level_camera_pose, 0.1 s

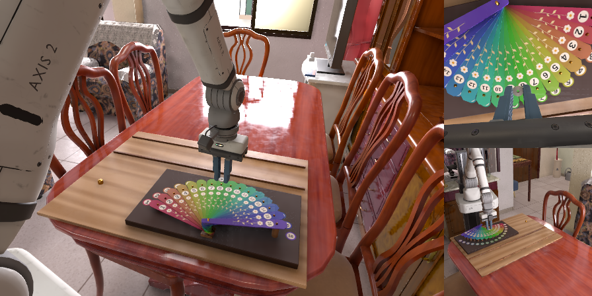R 14 413 555, 0 100 1, -93 0 37, 15. Base. Camera 513, 2 51 86, 100 -3 0
R503603389500600501407500537015 B500500500

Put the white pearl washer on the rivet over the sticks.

R500603374500600500407500537012
